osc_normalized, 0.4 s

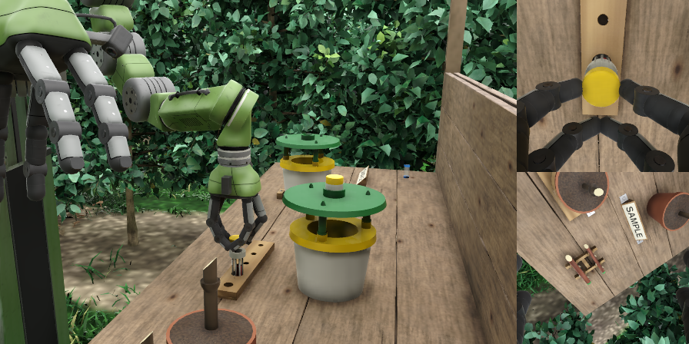R 343 -656 352, 19 -33 -93, 76 -55 35, 126, tips 18 -74 147, 18 74 147, -18 74 147, -18 -74 147. L 427 -153 95, 0 0 -100, 98 -22 0, 26, tips 19 19 146, 18 -23 146, -18 -7 146, -18 4 147. Base. Camera 540 -1032 453, -8 97 -25, 100 8 0

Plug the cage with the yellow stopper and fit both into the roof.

[0.000, 0.000, 0.000, 0.000, 0.000, 0.000, -1.00, 0.000, 0.000, 0.000, 0.000, 0.000, 0.000, 0.000, 0.000, 0.000, 0.000, 0.000, 0.000, -0.002, 0.007, -0.088, 0.000, 0.000, 0.000, 0.83, 0.000, 0.000, 0.000, 0.000, 0.000, 0.000, 0.000, 0.000, 0.000, 0.000, 0.000, 0.000, 0.000, 0.000, 0.000]
